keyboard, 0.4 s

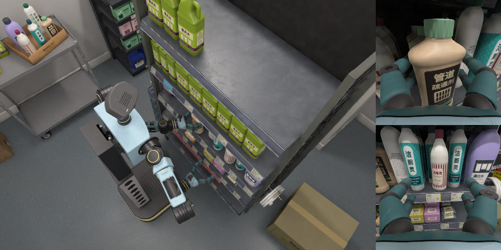R 60 1549 538, 81 0 59, 59 0 -81, 98, tips 18 -57 131, 19 57 131, -19 57 131, -19 -57 131. L 18 1511 859, 97 0 24, 24 0 -97, 79, tips 18 48 131, 19 -47 131, -19 -47 131, -19 47 131. Base. Camera 1655, -3 88 48, 100 3 0

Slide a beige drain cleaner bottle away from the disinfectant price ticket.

R> x1 L> d6 f9 w2 x14 thumb 0 21 2 index -1 -28 5 middle -1 -28 5 ring -1 27 6
